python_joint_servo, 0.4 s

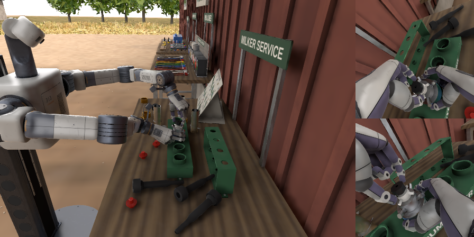R joints 85 -1 -113 87 -164 81 4, 636 127 84, 68 57 -46, 64 -76 0, 65, tips 16 7 124, 24 87 126, 7 88 126, -10 43 56, -22 42 51. L joints 87 40 -82 87 85 -60 4, 638 129 156, 0 1 -100, -73 69 1, 23, tips 15 -21 124, 15 -74 125, 7 -43 73, -10 -41 63, -22 -39 57. Torso joints 586. Base. Camera 600 -856 641, 3 90 -43, 100 -3 1
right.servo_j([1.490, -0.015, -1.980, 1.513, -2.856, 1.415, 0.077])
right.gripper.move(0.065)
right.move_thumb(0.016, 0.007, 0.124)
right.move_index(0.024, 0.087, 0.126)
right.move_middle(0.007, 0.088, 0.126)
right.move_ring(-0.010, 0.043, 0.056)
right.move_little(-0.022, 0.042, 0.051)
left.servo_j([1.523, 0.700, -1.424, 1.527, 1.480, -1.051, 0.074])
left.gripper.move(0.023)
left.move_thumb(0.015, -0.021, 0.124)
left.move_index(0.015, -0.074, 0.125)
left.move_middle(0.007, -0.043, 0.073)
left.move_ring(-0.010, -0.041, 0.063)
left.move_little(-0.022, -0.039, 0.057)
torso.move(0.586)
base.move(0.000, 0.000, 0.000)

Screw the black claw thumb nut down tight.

right.servo_j([1.488, -0.015, -1.981, 1.512, -2.855, 1.413, 0.075])
right.gripper.move(0.050)
right.move_thumb(0.015, 0.038, 0.119)
right.move_index(0.023, 0.073, 0.124)
right.move_middle(0.006, 0.072, 0.123)
right.move_ring(-0.011, 0.043, 0.056)
left.servo_j([1.583, 0.606, -1.513, 1.657, 1.007, -1.370, 1.163])
left.move_thumb(0.015, -0.020, 0.124)
left.move_index(0.015, -0.073, 0.125)
left.move_middle(0.006, -0.043, 0.074)
left.move_ring(-0.010, -0.041, 0.065)
left.move_little(-0.021, -0.039, 0.059)
